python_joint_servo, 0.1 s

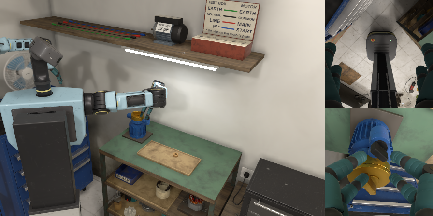R joints 48 95 -61 86 114 -72 -167, 406 -517 184, 15 31 -94, -89 46 1, 31, tips 19 -23 131, 19 24 130, -19 24 131, -19 -24 131. L joints 144 8 -131 80 -31 81 -44, 473 41 416, 0 0 -100, 0 -100 0, 112, tips 19 66 131, 19 -66 131, -19 -66 131, -19 66 131. Torso joints 814. Base. Camera -1115 -223 1038, 86 -23 -46, -24 -97 4
right.servo_j([0.831, 1.654, -1.068, 1.499, 1.998, -1.248, -2.909])
right.gripper.move(0.031)
right.move_thumb(0.019, -0.023, 0.131)
right.move_index(0.019, 0.024, 0.130)
right.move_middle(-0.019, 0.024, 0.131)
right.move_ring(-0.019, -0.024, 0.131)
left.servo_j([2.511, 0.134, -2.294, 1.389, -0.547, 1.407, -0.773])
left.gripper.move(0.112)
left.move_thumb(0.019, 0.066, 0.131)
left.move_index(0.019, -0.066, 0.131)
left.move_middle(-0.019, -0.066, 0.131)
left.move_ring(-0.019, 0.066, 0.131)
torso.move(0.814)
base.move(0.000, 0.000, 0.000)

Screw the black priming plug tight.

right.servo_j([0.827, 1.634, -1.067, 1.481, 1.993, -1.273, -3.003])
right.move_thumb(0.019, -0.024, 0.131)
right.move_ring(-0.019, -0.023, 0.131)
left.servo_j([2.513, 0.136, -2.294, 1.393, -0.547, 1.407, -0.772])
